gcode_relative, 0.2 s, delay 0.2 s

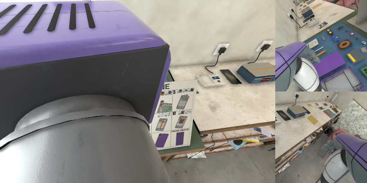R 355 -11 1265, 0 0 -100, 100 0 0, 96, tips 15 -12 123, 21 106 124, 4 106 125, -13 107 122. L 109 611 974, -2 -11 -99, -98 21 0, 60, tips 15 5 125, 15 -96 126, 6 -44 74, -10 -40 66. Base. Head 70 50. Camera 66 73 1397, 22 61 -76, 94 -34 0

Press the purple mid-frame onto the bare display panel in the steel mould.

T2 G91 G1 X0.2 Y-0.2 Z-13.5 A0.0 B0.0 C0.0 S56.8
T2 M100 (thumb) -0.4 1.9 -0.7
T2 M100 (index) -0.1 -1.9 -0.7
T2 M100 (middle) 0.0 1.0 -0.2
